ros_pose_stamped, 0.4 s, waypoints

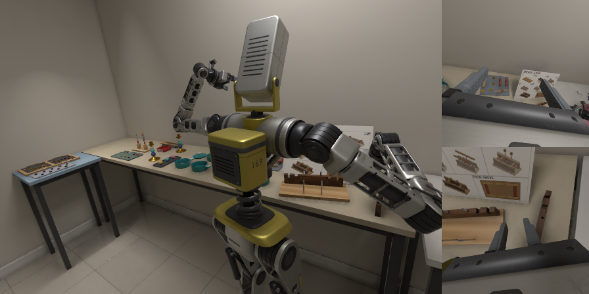R 470 -211 145, 49 39 -78, 63 -78 0, 34. L 298 384 525, 90 -4 -43, 4 -98 18, 110. Base. Camera -535 -520 592, 58 75 -31, 76 -64 -11
right_pose: {position: {x: 0.4700, y: -0.2107, z: 0.1447}, orientation: {x: -0.889, y: -0.314, z: -0.314, w: 0.110}}
right_gripper: {position: 0.0336}
left_pose: {position: {x: 0.2976, y: 0.3841, z: 0.5254}, orientation: {x: 0.842, y: 0.065, z: 0.532, w: 0.067}}
left_gripper: {position: 0.1100}
base: {forward: 0.0000, left: 0.0000, turn_left: 0.000}

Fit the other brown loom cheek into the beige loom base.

right_pose: {position: {x: 0.4800, y: -0.2699, z: 0.0886}, orientation: {x: -0.939, y: -0.091, z: -0.331, w: 0.033}}
left_pose: {position: {x: 0.2976, y: 0.3843, z: 0.5249}, orientation: {x: 0.842, y: 0.065, z: 0.532, w: 0.067}}
